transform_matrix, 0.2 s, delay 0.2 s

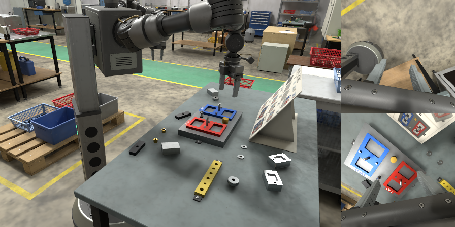R 437 -420 1052, 1 0 -100, -3 -100 0, 88. L 459 430 1001, 0 0 -100, 100 -5 0, 55. Base. Camera -235 -1216 1422, 40 81 -44, 90 -43 3
right matrix: 0.999 -0.031 0.007 0.437 -0.031 -1.000 -0.001 -0.420 0.007 0.001 -1.000 1.052; gripper: 0.088
left matrix: 0.048 0.999 -0.001 0.459 0.999 -0.048 0.000 0.430 0.000 -0.001 -1.000 1.001; gripper: 0.055
base: 0.000 0.000 0.000

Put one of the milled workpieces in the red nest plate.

right matrix: 0.941 -0.339 0.007 0.411 -0.339 -0.941 -0.004 -0.476 0.008 0.001 -1.000 1.052
left matrix: 0.048 0.999 -0.001 0.459 0.999 -0.048 0.001 0.430 0.001 -0.001 -1.000 1.001
